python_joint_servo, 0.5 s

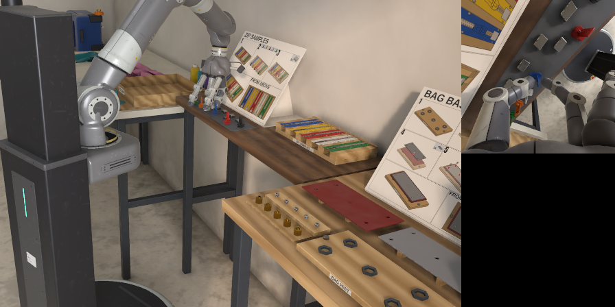R joints 16 33 30 89 -41 82 161, 617 52 890, -11 -3 -99, -96 -25 11, 11, tips 0 -19 176, 30 124 157, 0 16 178, -30 125 157. Torso joints 621. Camera -727 -1152 1406, 72 59 -37, 65 -76 5
arm.servo_j([0.278, 0.576, 0.529, 1.558, -0.715, 1.425, 2.804])
arm.gripper.move(0.011)
arm.move_thumb(0.000, -0.019, 0.176)
arm.move_index(0.030, 0.124, 0.157)
arm.move_middle(0.000, 0.016, 0.178)
arm.move_ring(-0.030, 0.125, 0.157)
torso.move(0.621)

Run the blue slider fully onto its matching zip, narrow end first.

arm.servo_j([0.277, 0.579, 0.527, 1.560, -0.713, 1.417, 2.809])
arm.gripper.move(0.000)
arm.move_thumb(0.000, -0.010, 0.176)
arm.move_index(0.030, 0.125, 0.157)
arm.move_middle(0.000, 0.007, 0.178)
arm.move_ring(-0.030, 0.125, 0.156)
